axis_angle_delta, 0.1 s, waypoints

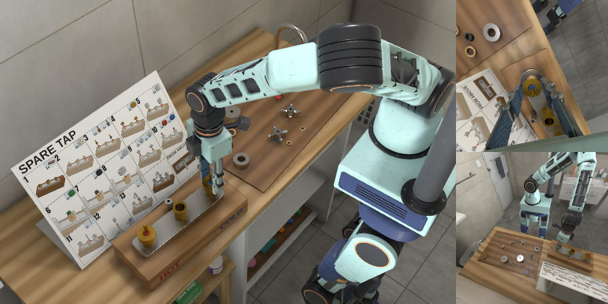R 357 286 128, 0 0 -100, -95 30 0, 41. Base. Camera -144 858 1126, 40 -51 -76, -79 -61 -1

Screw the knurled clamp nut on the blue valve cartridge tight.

position: -0.1 0.1 0.1; rotation: 0.03 0.58 0.81 0.7; gripper: 5.2
base: 0.0 0.1 0.0
